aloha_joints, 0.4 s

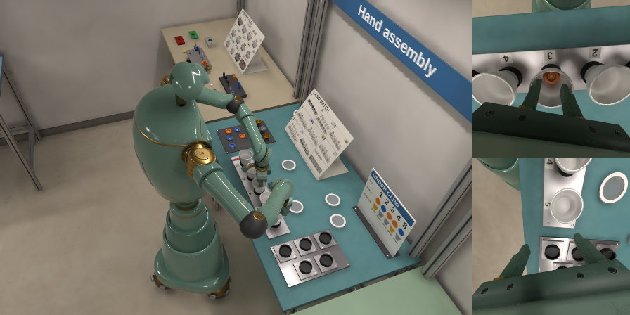R joints 81 77 -104 122 -130 84 -83, 330 -358 154, -1 0 -100, 96 30 -1, 85. L joints 72 -7 -105 76 97 -88 97, 360 -96 79, 1 0 -100, 29 96 0, 36. Torso joints 462. Base. Camera -170 -1174 1547, 24 64 -73, 94 -33 2
[1.251, -0.116, -1.829, 1.324, 1.700, -1.529, 1.691, 0.33, 1.420, 1.341, -1.816, 2.128, -2.265, 1.467, -1.456, 0.77, 0.462, 0.000, 0.000, 0.000]

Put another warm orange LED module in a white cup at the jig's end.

[1.350, 0.013, -1.815, 1.539, 1.763, -1.575, 1.829, 0.29, 1.421, 1.340, -1.815, 2.129, -2.267, 1.468, -1.454, 0.77, 0.462, 0.000, 0.000, 0.000]
